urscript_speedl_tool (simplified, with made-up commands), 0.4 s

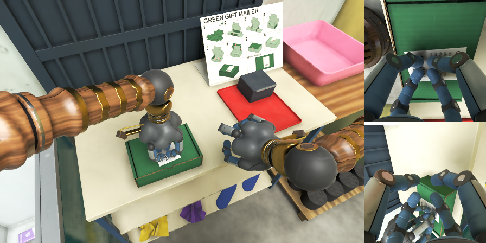R 151 539 371, -26 67 70, -50 52 -69, 34, tips 0 -27 179, 27 0 179, 0 27 179, -27 0 179. L -63 623 369, 0 100 0, -90 0 43, 16, tips 0 18 178, 18 0 179, 0 -18 179, -18 0 179. Base. Camera 1530, 0 78 62, 100 0 0

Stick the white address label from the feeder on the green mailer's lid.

right: speedl(in_tool([0.000, 0.000, 0.001, 0.00, 0.00, 0.00]), a=5)
right: rq_move(210)
right: set_thumb([0.000, 0.000, 0.000])
right: set_index([0.000, 0.000, 0.000])
right: set_middle([0.000, 0.000, 0.000])
right: set_ring([0.000, 0.000, 0.000])
left: speedl(in_tool([0.011, -0.010, -0.018, 0.00, 0.00, 0.00]), a=5)
left: rq_move(234)
left: set_thumb([0.000, -0.001, 0.003])
left: set_index([0.000, 0.000, 0.000])
left: set_middle([0.000, 0.000, 0.000])
left: set_ring([0.000, 0.000, 0.000])
set_base([0.000, 0.000, 0.000])
